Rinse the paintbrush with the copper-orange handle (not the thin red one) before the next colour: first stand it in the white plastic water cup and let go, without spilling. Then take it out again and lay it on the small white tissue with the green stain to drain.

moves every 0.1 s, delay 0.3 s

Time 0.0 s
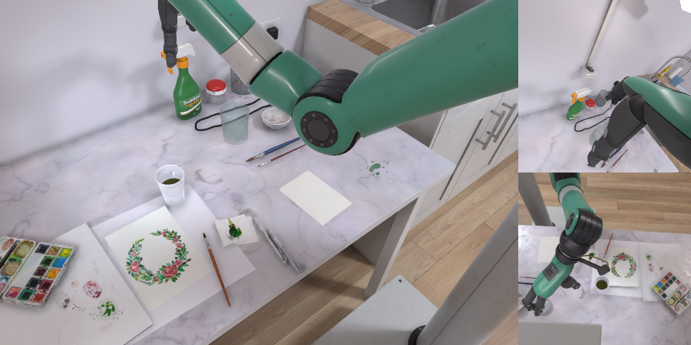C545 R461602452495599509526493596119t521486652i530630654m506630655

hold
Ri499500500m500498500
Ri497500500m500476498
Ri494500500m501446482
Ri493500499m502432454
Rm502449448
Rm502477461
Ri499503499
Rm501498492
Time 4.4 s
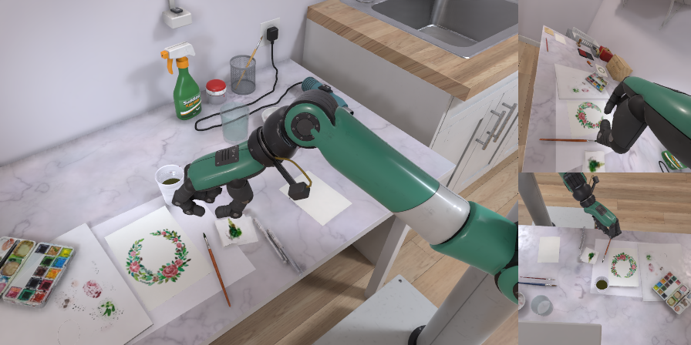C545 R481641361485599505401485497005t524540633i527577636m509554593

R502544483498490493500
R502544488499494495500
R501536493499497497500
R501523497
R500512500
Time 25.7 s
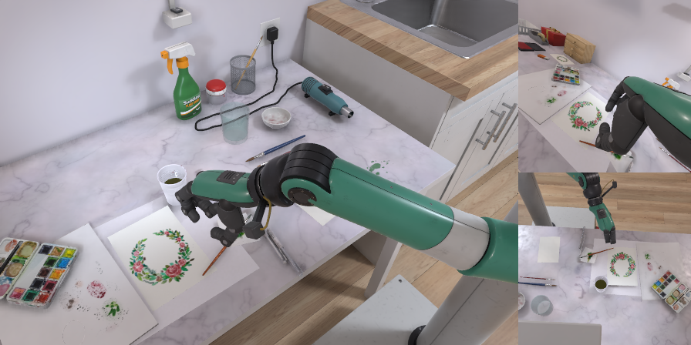C545 R478648361476597500422480559016t524533633i526584635m509555593

done
